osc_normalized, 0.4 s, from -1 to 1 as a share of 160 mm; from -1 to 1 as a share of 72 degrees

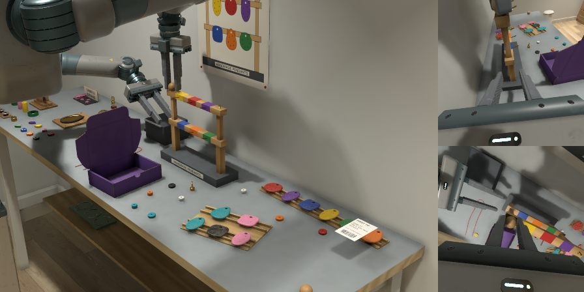R 571 170 255, 1 0 -100, 43 -90 0, 28. L 565 231 127, 10 -86 -50, -99 -12 0, 42. Base. Camera -296 -1435 826, 50 77 -40, 83 -55 -2

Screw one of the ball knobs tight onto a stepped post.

[0.000, 0.001, 0.000, -0.001, 0.002, -0.275, 0.71, 0.000, 0.000, 0.000, 0.000, 0.000, 0.000, 0.34, 0.000, 0.000, 0.000]
